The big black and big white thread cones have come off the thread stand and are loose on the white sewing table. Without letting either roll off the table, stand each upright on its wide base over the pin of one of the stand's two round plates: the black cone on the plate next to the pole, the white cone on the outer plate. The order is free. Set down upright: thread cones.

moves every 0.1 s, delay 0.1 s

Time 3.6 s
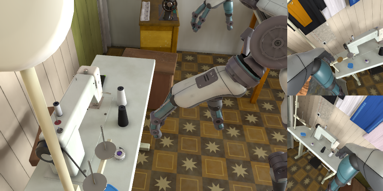C542 R572610481500600500400500495119t521486652i530630654m506630655e646611571 L526603340500600500600500504119t522514652i530370654m506370654e621607271

hold
L498502503t500499500i500501500m500501500
L496506509500501500500t500499500i500501500
L492513519t499500500i500502501m500501500
L487520529500502500500t500497501i500502501
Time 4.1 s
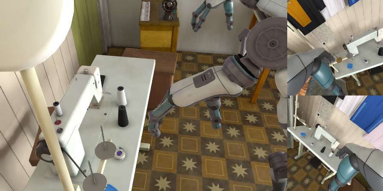C542 R572610481500600500400500495119t521486652i530630654m506630655e646611571 L525605343500600500600500503119t522513652i530372654m506371654e620608272

L483525536500503500500t500495501i500504501m500504500
L481528541500504500500t500494502i500503501m500501500
L480529543500503500500t500489502i500506501m500503500e479509525
L481530544500503500500t500497500i500501500m500502500e481509524
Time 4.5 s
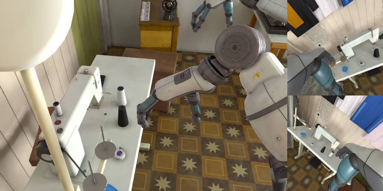C542 R572610481500600500400500495119t521486652i530630654m506630655e646611571 L517616359501600500600499499114t521508653i530375655m506373654e612612280

L481529544500504501500t500498499i500503499m500505500
L481530543500504501500t500500499i500502499m500505500
L481529543500503501500t500497499m500505500
L481530543501503501500t500496500i500504500m500505500
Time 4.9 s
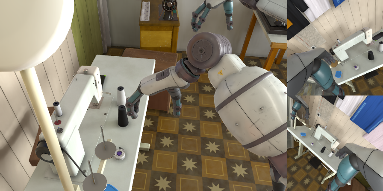C542 R572610481500600500400500495119t521486652i530630654m506630655e646611571 L509629378501600499600499494104t522503653i530380655m506378654e603617292

L481529543501503501500t500495500i500505500m500505500e484509530
L480529543500504501500t500496500i500505500m500505500
L481529543500504501500t500494500i500505500m500505500
L481531543500503501500i500505500m500505500
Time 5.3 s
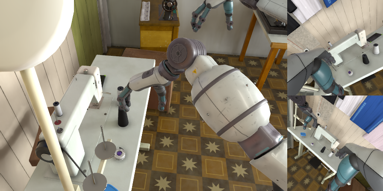C542 R572610481500600500400500495119t521486652i530630654m506630655e646611571 L500641397501600499599499488093t522498653i530385655m506384654e595621306

L480530543500503501500t500495500i500505500m500505500
L481529543501503501500t500496500i500505500m500505500e488509537
L481529543501503501500t500495500i500505500m500505500
L481529543500504501500t500496500i500505500m500505500
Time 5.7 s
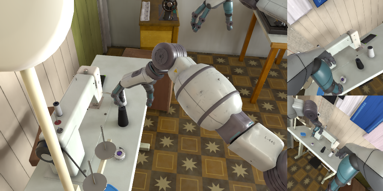C542 R572611481500600500400500495119t521486652i530630654m506630655e646611571 L492654415501600500599499484081t522492653i530392655m506390654e589626323

L481530543500504501500t500495500i500505500m500505500
L480529543500503501500t500496500i500505500m500505500
L481531542501504501500t500496500i500505500m500505500e495506545
L482532542501505501500t500496500i500505500m500505500
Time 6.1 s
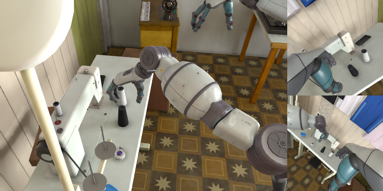C542 R572610481500600500400500495119t521486652i530630654m506630655e646611571 L483667434501600500598499478070t522487653i530398655m506396654e586630342

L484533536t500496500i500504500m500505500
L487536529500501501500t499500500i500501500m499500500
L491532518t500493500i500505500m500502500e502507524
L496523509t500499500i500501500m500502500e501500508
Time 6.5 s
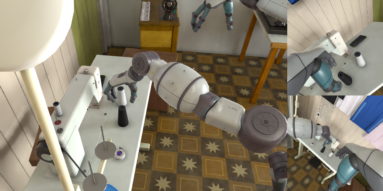C542 R572611481500600500400500495119t521486652i530630654m506630655e646611571 L477682449502600500597498474063t521484653i529402655m506400654e585634362

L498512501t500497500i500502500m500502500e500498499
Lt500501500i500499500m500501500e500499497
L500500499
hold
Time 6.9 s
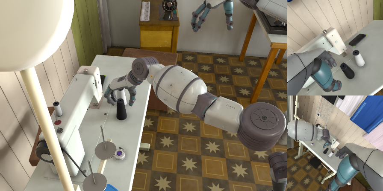C542 R572610481500600500400500495119t521486652i530630654m506630655e646611571 L476687450501600500597499474058t522481653i529404655m506402654e585634365

hold
L499500501
L499500506e500494506
L497500514e500488516
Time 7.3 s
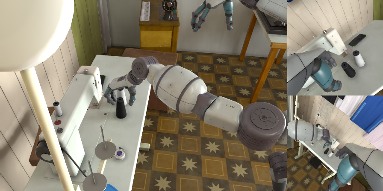C542 R572610481500600500400500495119t521486652i530630654m506630655e646611571 L476687451501600500597499474058t522481653i529403655m506402654e585633365

L494500526e503487533
L493504534499501500500t500499500m500502500
L495516527t500497500i500502500m500501500
L498528513t500499500i500501500m500501500
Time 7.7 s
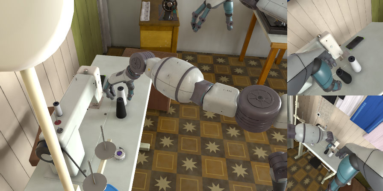C542 R572610481500600500400500495119t521486652i530630654m506630655e646611571 L473688462501600500596499474058t522481653i529403655m506403654e586629379

L499535503t500498500i500502500m500501500
R500500498 L499534500t500494500i500504500m500503500
R500500499 L500527500t499500500i500501500m500501500
L501518501t500501500m500501500
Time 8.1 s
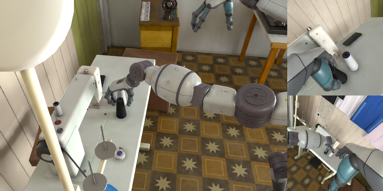C542 R572611481500600500400500495119t521486652i530630654m506630655e646611571 L473702463501600500596499474051t522477653i529407655m506405654e589635388

L500509500t500502500
hold
hold
hold
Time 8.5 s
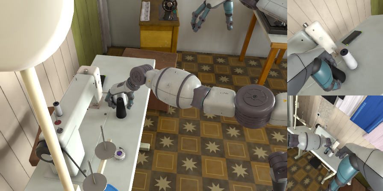C542 R572610481500600500400500495119t521486652i530630654m506630655e646611571 L473705463500600500596499474053t521479653i529406655m506405654e590637390

L499501501
L498502501t500498500i500502500m500502500
Lt500495500i500505500m500505500
Lt500495500
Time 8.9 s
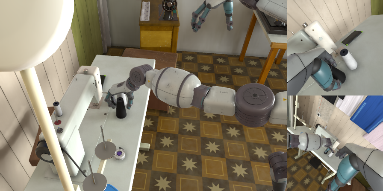C542 R572610481500600500400500495119t521486652i530630654m506630655e646611571 L472706464500600500596500474051t521478653i529407655m506406654e591637391

Lt500495500i500505500m500505500
Lt500496500i500505500m500505500
Lt500496500i500505500m500505500
Lt500496500i500505500m500505500
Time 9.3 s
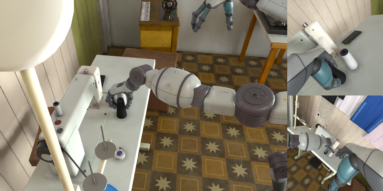C542 R572610481500600500400500495119t521486652i530630654m506630655e646611571 L472706464500600500596500474039t522472653i529413655m506413654e591637391

Lt500496500i500505500m500505500
Lt500501500i500505500m500499500
Lt500496499i500502499m500501499
Lt500489497i500505498m500503498
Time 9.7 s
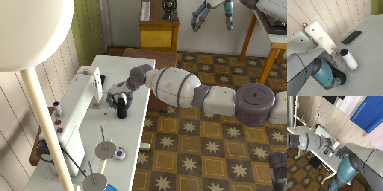C542 R572610481500600500400500495119t521486652i530630654m506630655e646611571 L472706464500600500596500474036t522472654i529418655m506415655e591637391

Lt501482496i500508497m500506498
L500499500t501487497i500507498m500504499
L500495500t501488498
L499489500
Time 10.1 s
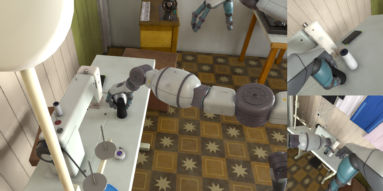C542 R572611481500600500400500495119t521486652i530630654m506630655e646611571 L472706464500600500596500474033t522469653i530417654m506415654e591637391

L498479500m500505499
L497470501
L495466501t501487497i500509498
L494469502t501485497i500510498m500506498
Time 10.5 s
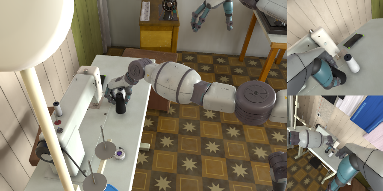C542 R572610481500600500400500495119t521486652i530630654m506630655e646611571 L471696464500600500596500474033t522469653i530417654m505415655e590633390

L494477502t501483496i500511497
L496487501
L498494500m501506498
hold
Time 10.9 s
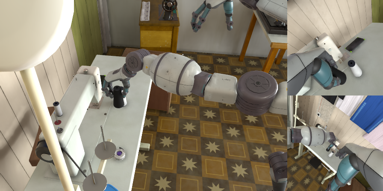C542 R572611481500600500400500495119t521486652i530630654m506630655e646611571 L469687464500600500596500474032t522469653i530418654m505416654e590627395

hold
hold
L499494496
L498487491499499500500
